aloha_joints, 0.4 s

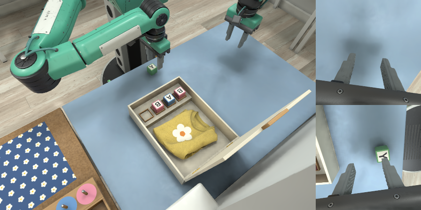R joints 81 44 -79 134 -91 98 -7, 400 -147 859, 0 0 -100, -99 -11 0, 48. L joints 101 40 -95 114 98 -88 -6, 512 142 902, 0 0 -100, -98 -18 0, 46. Torso joints 498. Camera 882 -466 1474, -43 30 -85, 56 83 1
[1.771, 0.698, -1.665, 1.990, 1.719, -1.536, -0.108, 0.42, 1.422, 0.766, -1.376, 2.331, -1.592, 1.710, -0.125, 0.44, 0.498]

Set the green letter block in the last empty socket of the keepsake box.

[1.771, 0.698, -1.665, 1.990, 1.718, -1.536, -0.108, 0.42, 1.371, 0.753, -1.415, 2.410, -1.661, 1.690, -0.046, 0.44, 0.498]
